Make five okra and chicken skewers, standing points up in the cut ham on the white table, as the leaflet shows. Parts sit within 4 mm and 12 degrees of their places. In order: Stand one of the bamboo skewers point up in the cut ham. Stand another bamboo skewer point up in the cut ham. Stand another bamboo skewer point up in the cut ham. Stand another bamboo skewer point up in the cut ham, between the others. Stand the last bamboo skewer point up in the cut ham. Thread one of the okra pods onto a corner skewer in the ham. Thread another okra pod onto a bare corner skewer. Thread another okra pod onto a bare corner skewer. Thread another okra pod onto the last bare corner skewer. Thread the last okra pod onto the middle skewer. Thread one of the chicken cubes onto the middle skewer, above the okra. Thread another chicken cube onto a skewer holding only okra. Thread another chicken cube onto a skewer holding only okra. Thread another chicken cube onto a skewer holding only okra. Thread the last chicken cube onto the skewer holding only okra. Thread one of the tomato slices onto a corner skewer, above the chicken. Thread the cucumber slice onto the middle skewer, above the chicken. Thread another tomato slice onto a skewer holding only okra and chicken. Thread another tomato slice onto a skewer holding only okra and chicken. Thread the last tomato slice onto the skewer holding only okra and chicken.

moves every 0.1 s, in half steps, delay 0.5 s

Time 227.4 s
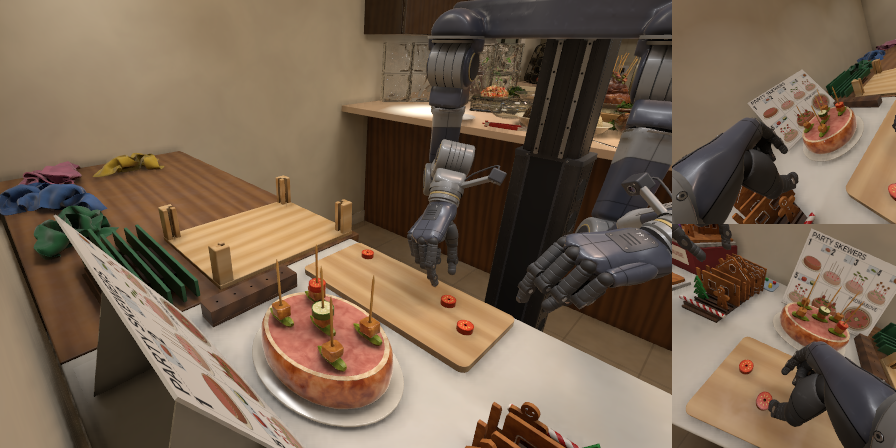C526 R555603411521595478427500431027t515518624i515576626m507544574r490540566l478539560e575586513 L567574353453588510587544522018t515477625i516430626m506456574r490460566l478461559e627585411

R501498503
R503506499t500501500i500499500
R507522494
R507530494
R506532496i500499500
R503528499
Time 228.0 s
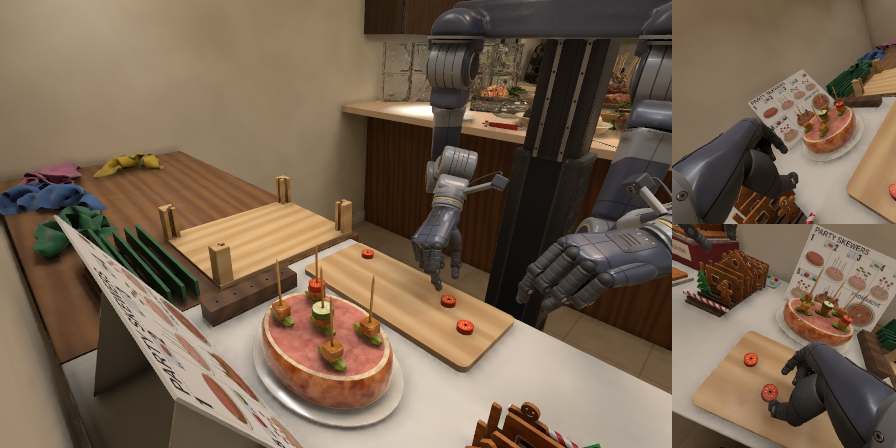C526 R556604412521595478427500431027t515518624i515576626m507544574r490540566l478539560e576586514 L567574353453588510587544522018t515477625i516430626m506456574r490460566l478461559e627585411

R502526501
R501518503
hold
R499502502
hold
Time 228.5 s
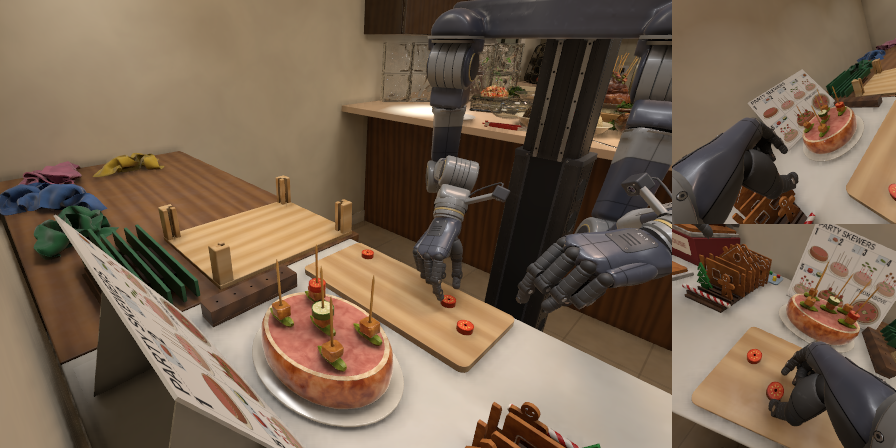C526 R557611410521595478427500431025t515519624i515575626m507544574r490540566l478539560e576586515 L567574353453588510587544522018t515477625i516430626m506456574r490460566l478461559e627585411

hold
hold
hold
hold
hold
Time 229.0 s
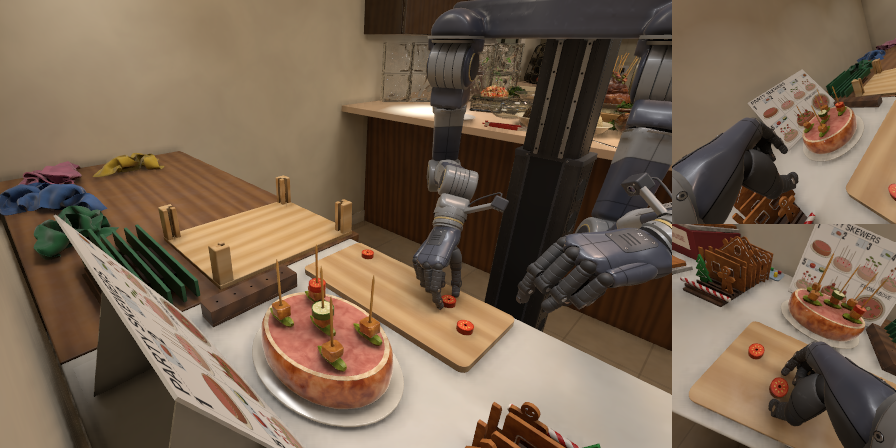C526 R557615410521595478427500431025t515519624i515574626m507544574r490540566l478539560e577585516 L567574353453588510587544522018t515477625i516430626m506456574r490460566l478461559e627585411

Rt500505500i500494500
hold
Ri500494500
Rt500504500i500494500
Rt500504500i500494500
Rt499504500i500493500
Rt500503499i501495498
Rt500505499i501494498m500500497r500500497l501500498
hold
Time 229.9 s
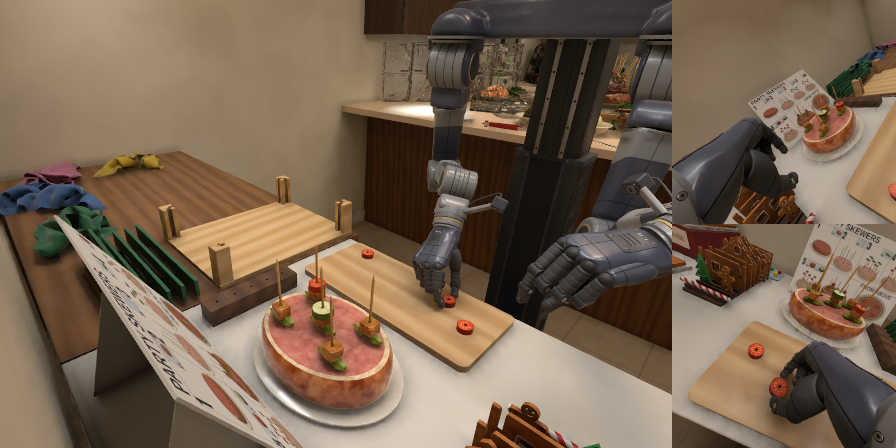C526 R557615410521595478427500431018t515523624i515568626m507544574r490540566l478539560e577585516 L567574353453588510587544522018t515477625i516430626m506456574r490460566l478461559e627585411

Ri500496499m500500497r500500497l501500497
Rm500500497r500500497
hold
Rt501506499i501495499m500500497r500501498l500501498
R500488500
